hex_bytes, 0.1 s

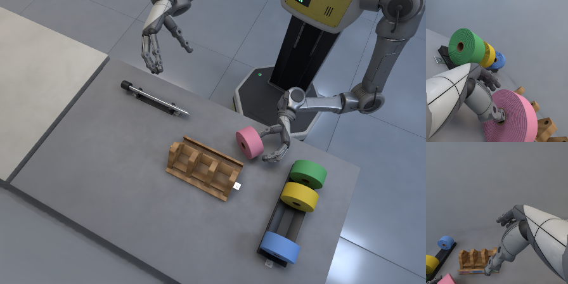R -100 610 503, 45 67 -59, -67 -19 -72, 104, tips 9 -10 133, 25 112 135, 7 113 135, -11 113 131. L 178 893 341, -87 17 -46, -47 0 88, 55, tips 12 -13 134, 25 -84 136, 7 -85 135, -11 -85 131. Base. Camera 1734, 1 92 38, 100 -1 0

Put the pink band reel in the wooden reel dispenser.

8008008008008008000008008008008008008008008008008008008008008008008008008007FE80C7EA800800800800800800800800800800800800800
